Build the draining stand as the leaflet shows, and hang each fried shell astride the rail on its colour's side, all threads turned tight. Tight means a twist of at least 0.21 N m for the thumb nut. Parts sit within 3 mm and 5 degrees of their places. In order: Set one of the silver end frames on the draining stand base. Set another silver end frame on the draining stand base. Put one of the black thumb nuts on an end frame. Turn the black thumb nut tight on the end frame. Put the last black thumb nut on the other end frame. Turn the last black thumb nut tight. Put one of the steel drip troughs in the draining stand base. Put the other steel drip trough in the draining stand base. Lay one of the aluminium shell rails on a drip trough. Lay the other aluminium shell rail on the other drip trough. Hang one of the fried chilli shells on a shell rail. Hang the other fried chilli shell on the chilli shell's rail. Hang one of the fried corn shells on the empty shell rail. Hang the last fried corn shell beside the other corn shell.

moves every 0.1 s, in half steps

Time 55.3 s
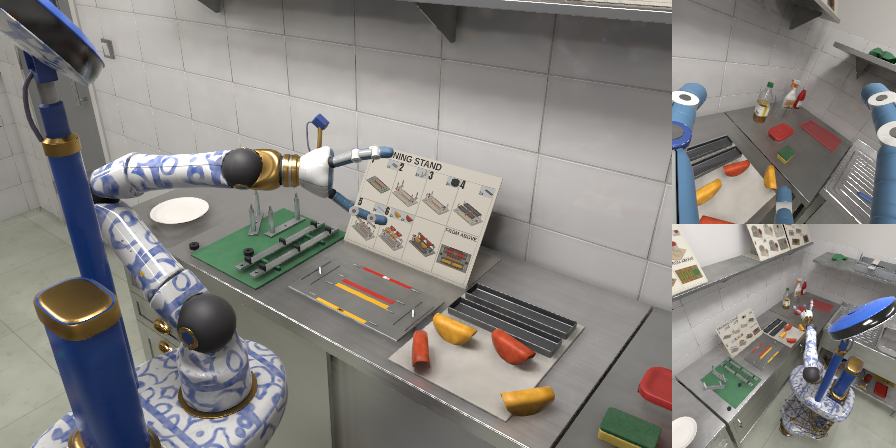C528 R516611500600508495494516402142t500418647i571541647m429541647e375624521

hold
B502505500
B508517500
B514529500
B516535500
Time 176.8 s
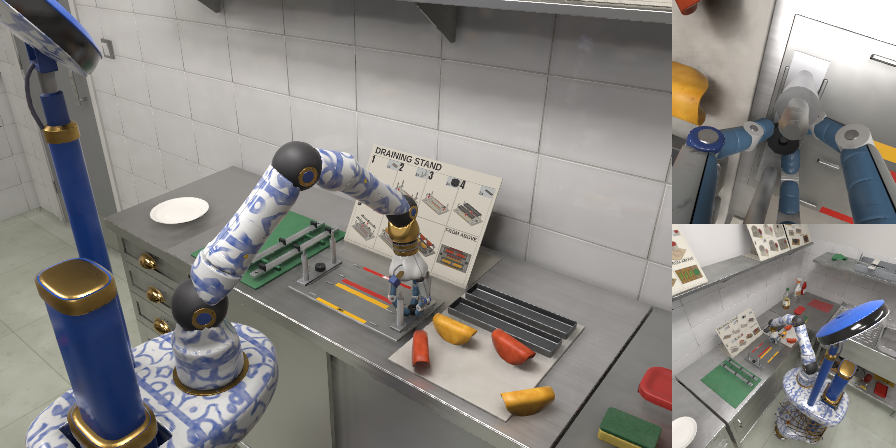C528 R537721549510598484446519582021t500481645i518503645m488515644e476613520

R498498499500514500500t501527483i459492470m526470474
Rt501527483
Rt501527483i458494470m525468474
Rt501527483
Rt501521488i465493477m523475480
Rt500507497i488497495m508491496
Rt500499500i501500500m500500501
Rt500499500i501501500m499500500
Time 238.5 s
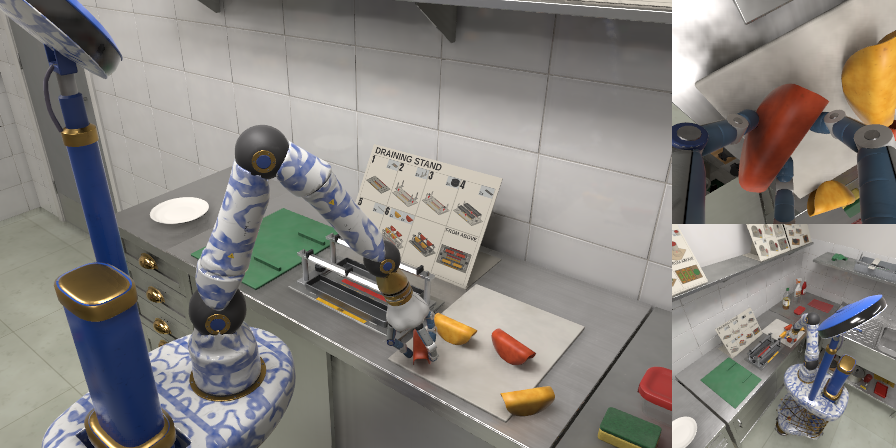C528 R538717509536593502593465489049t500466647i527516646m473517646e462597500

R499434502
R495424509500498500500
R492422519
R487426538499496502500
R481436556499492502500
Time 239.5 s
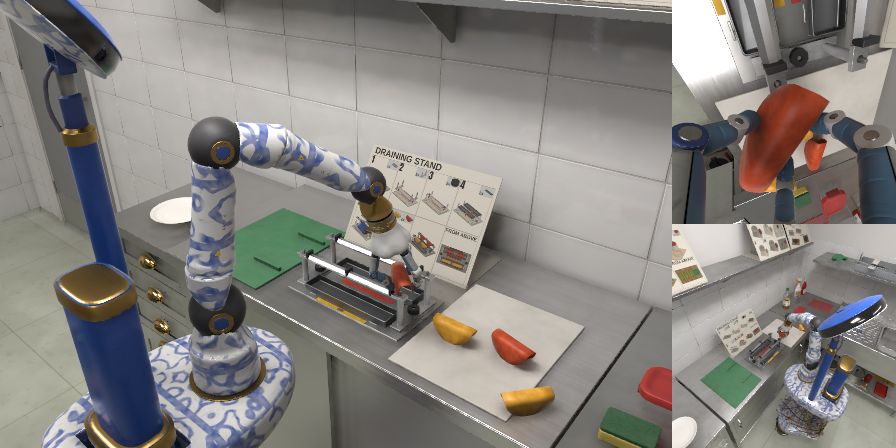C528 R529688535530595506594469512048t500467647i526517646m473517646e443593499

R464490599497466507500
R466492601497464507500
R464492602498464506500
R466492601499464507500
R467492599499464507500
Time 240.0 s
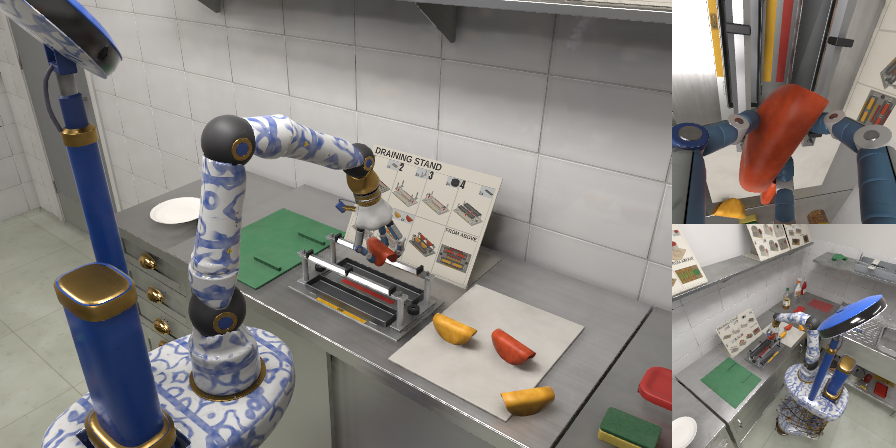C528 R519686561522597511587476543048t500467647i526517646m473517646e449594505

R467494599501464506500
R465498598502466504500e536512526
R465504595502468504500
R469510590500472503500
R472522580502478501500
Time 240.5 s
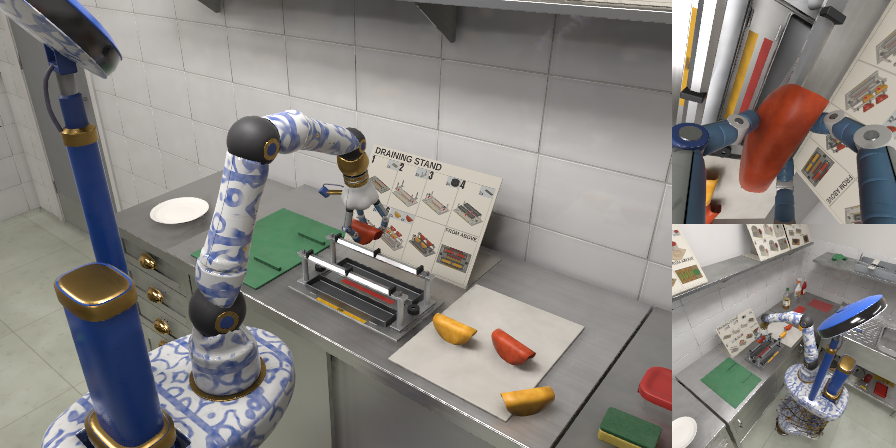C528 R510686587514598515572480567048t500467647i526517646m473517646e458598514

R475532570502486501500
R485536544
R492534522503498500500
R496520505
R500506500
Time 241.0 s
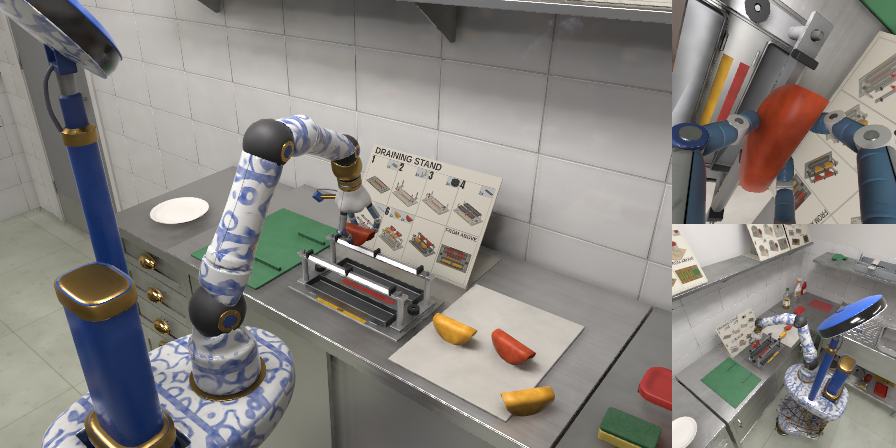C528 R507694598512598517567479571048t500467647i526517646m473517646e463601521

hold
hold
R500508497506498499500
R500518497508496499500
R500530497
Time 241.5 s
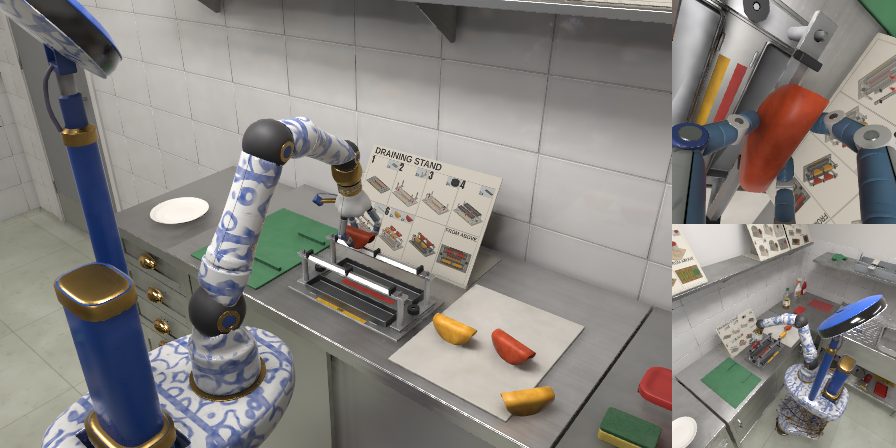C528 R507696597512597520566477572048t500467647i526517646m473517646e463601520

R498540499503500500500
R500542500
R498538499
R500528500
R500518500
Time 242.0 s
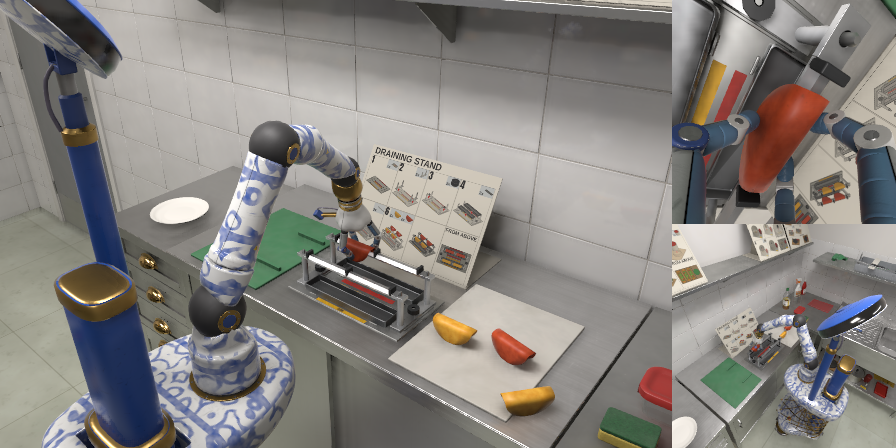C528 R507706597512597522566476571048t500467647i526517646m473517646e466603522

hold
R500502500
R500500500
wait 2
Rt500502500i499498500m501498500
Rt500499500i503500500m497500500
Rt500494499i507503500m493503500
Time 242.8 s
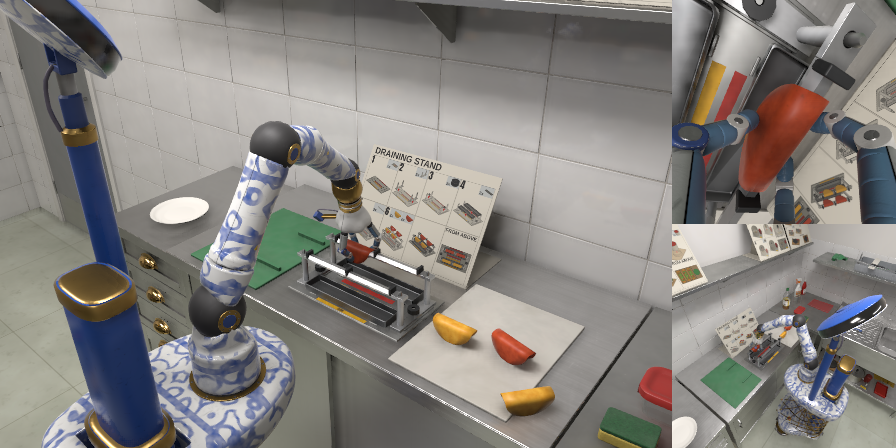C528 R507707597512597522566476571050t500465647i527517646m472517646e466603522

Rt500493499i509504500m492504500
Rt500494500
hold
Rt500499500
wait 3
R501486498t500498500i502501500m498501500
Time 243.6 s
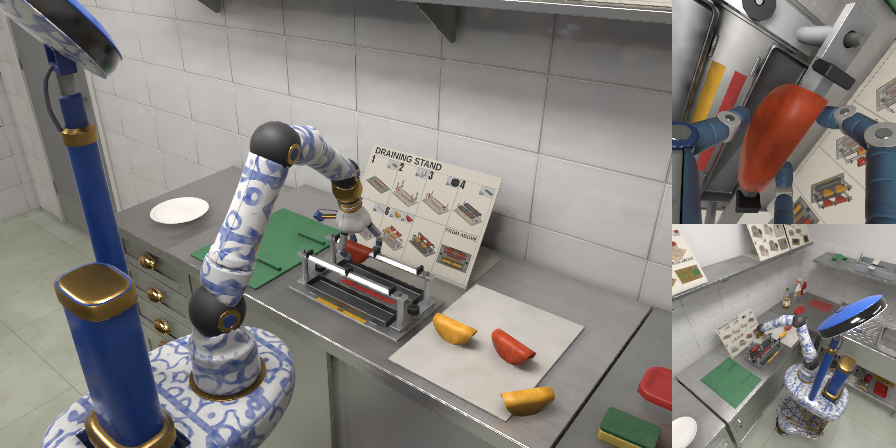C528 R507707597512597522566476571066t500459646i535521647m465520646e466603522

R503470497
R511452486
R524442473
R541446456498502499500
R552458444498504496500
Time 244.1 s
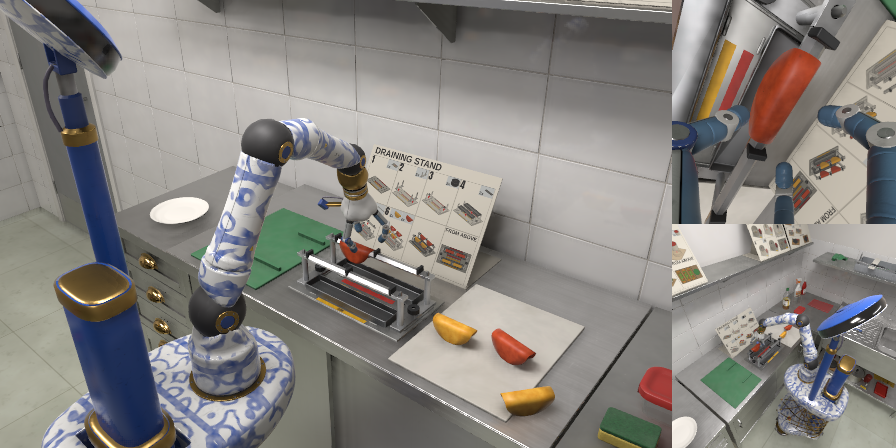C528 R510696593513597522566475571069t500457646i537521646m463521646e463600516

R561474436498506496500
R566484430498506496500
R569492427498506496500
R571498424497508495500
R574504424497508495500
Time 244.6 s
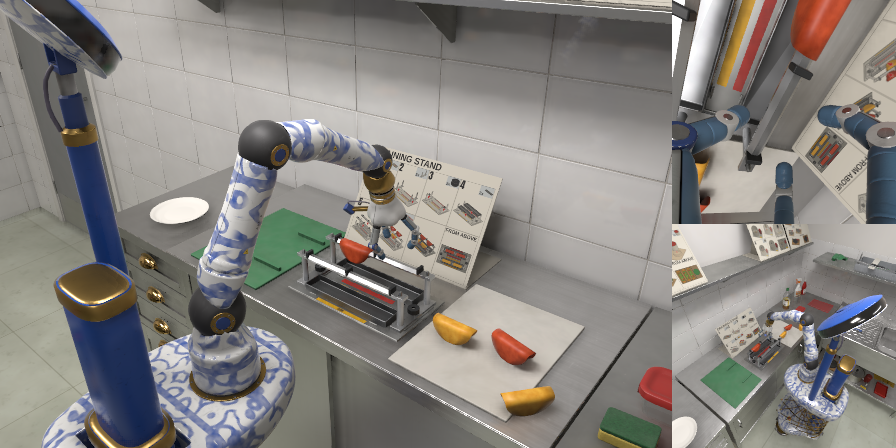C528 R529691573518597519569474568069t500457646i537521646m463521646e463599509

R574506424497508495500
R573506422498508493500
R573504422498510493500
R573504422498510493500
R573506422498508493500e529510477
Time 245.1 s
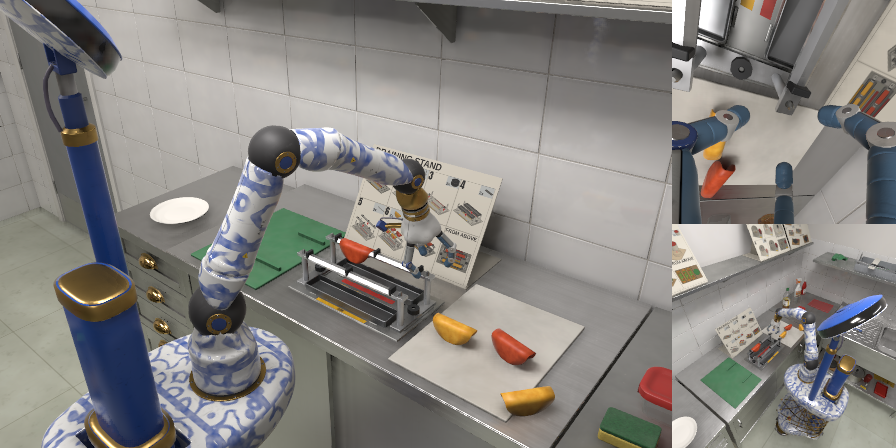C528 R548692553524596516573472563069t500457646i537521646m463521646e468600505

R573506422498508493500
R573504422498508493500
R573506425498508493500
R571508424498508493500
R570510425499508494500
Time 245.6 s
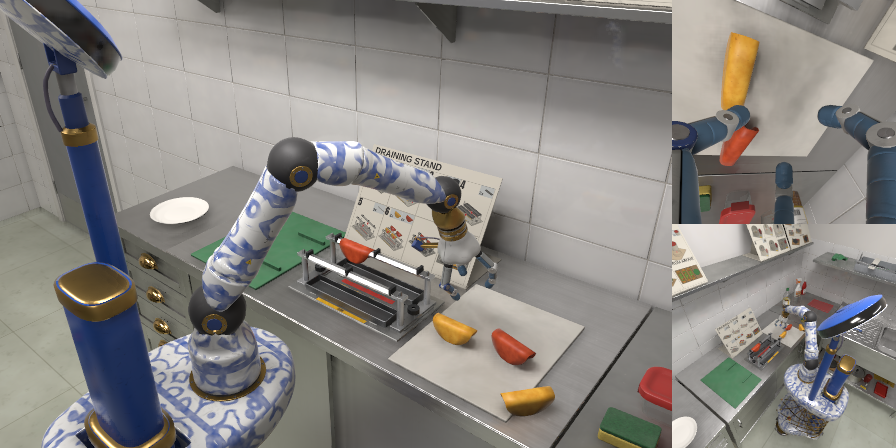C528 R566694534529595513575469558069t500457646i537521646m463521646e477604499

R570512425499508494500
R566518430499506494500
R563524435498506493500
R555534441
R543542453
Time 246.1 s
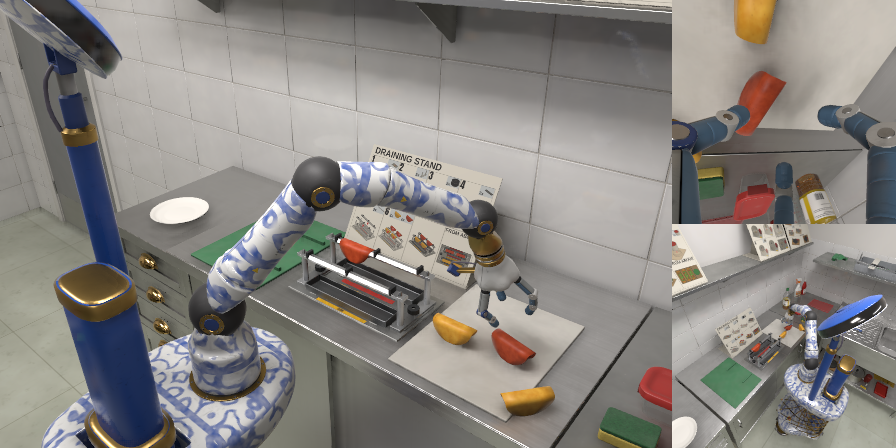C528 R583699515534594510577466554070t500457646i537521646m463521646e488612494

R527540473
R513532487
R503516497
hold
R499500502
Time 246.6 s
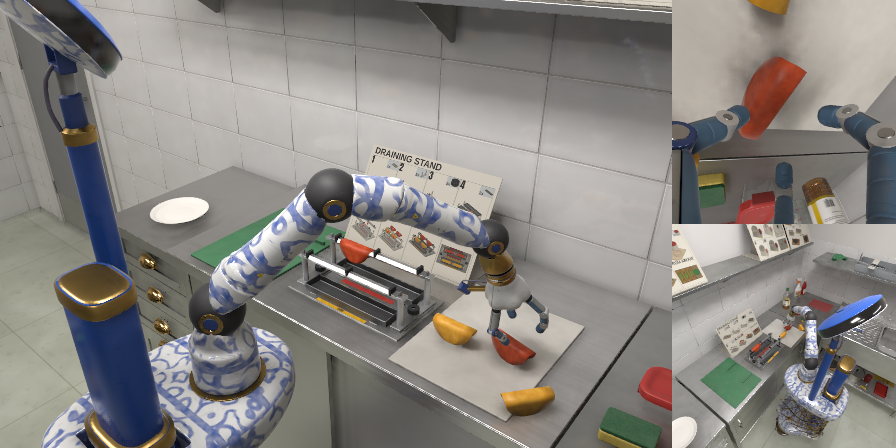C528 R588707510534593510577466554070t500457646i537521646m463521646e493616492

hold
hold
hold
R497512500
R496528502
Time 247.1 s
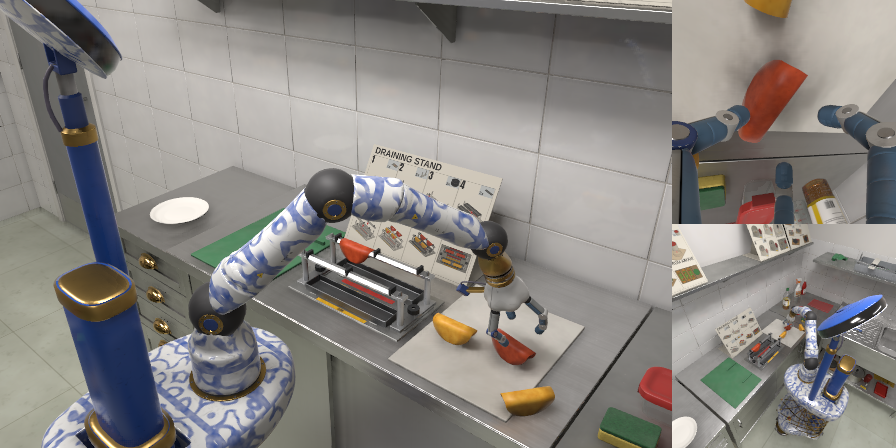C528 R588708510534593510577466554070t500457646i537521646m463521646e493616492

R496544502
R497552500
R500546500
R500536500
R498518499
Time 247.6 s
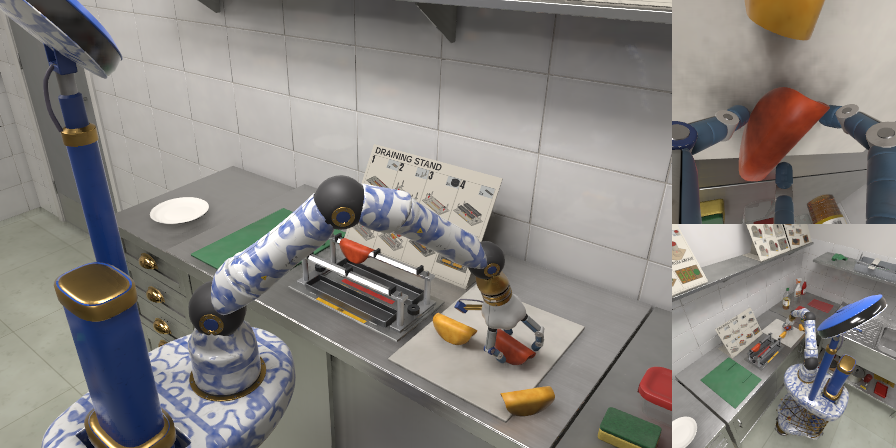C528 R587720510534593510577466554070t500457646i537521646m463521646e496620492

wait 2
R500500500
Rt500502500i498499500m502499500
Rt500508500i493496500m507496500
Rt500512500i490494500m510494500
Rt500512500i490494500m510494500
